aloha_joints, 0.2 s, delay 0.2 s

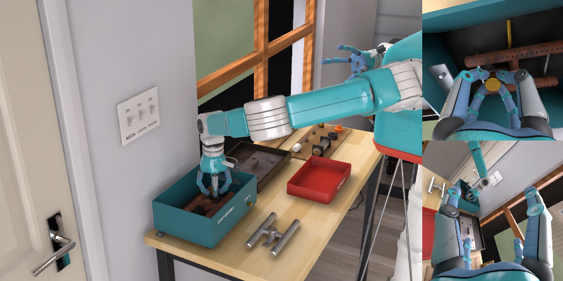R joints 22 26 -26 141 55 -50 82, 341 -11 349, 34 94 -7, 94 -33 9, 126, tips 0 -73 123, 72 0 123, 0 72 123, -72 0 123. L joints 55 71 -74 85 -93 68 162, 465 451 72, 0 0 -100, -72 69 0, 23, tips 0 18 122, 17 0 122, 0 -19 123, -20 0 123. Torso joints 566. Base. Camera -396 1367 824, 62 -66 -42, -74 -67 -4
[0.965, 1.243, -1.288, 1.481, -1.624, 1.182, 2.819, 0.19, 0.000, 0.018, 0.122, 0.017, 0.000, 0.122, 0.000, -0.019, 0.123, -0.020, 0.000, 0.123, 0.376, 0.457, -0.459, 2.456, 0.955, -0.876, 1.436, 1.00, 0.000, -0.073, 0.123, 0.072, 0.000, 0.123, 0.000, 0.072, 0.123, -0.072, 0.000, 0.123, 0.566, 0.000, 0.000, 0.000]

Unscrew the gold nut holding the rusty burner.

[0.966, 1.238, -1.284, 1.476, -1.624, 1.187, 2.931, 0.23, 0.000, 0.021, 0.121, 0.019, 0.000, 0.122, 0.000, -0.023, 0.122, -0.023, 0.000, 0.122, 0.376, 0.457, -0.458, 2.457, 0.956, -0.876, 1.436, 1.00, 0.000, -0.073, 0.123, 0.072, 0.000, 0.123, 0.000, 0.072, 0.123, -0.072, 0.000, 0.123, 0.566, 0.000, 0.000, 0.000]
